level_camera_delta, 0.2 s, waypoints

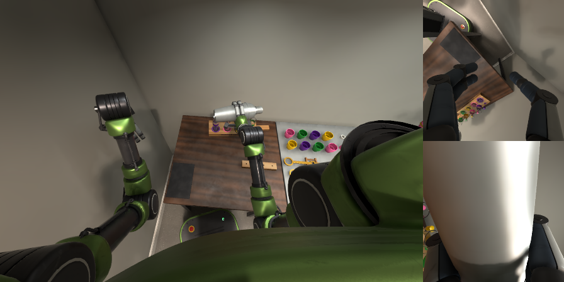R 120 595 543, -17 0 99, 0 -100 0, 35, tips 0 -36 143, 12 16 143, -12 17 143. L -326 563 365, 0 100 0, -66 0 75, 56, tips 0 37 146, 12 -35 146, -12 -35 146. Base. Head -15 60. Camera 885, 0 87 50, 100 0 0

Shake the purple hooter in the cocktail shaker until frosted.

R462499495500492500485t500536489i500475489m500470486 L502499500500500500501t500501500i500498500m500498500 B500500500
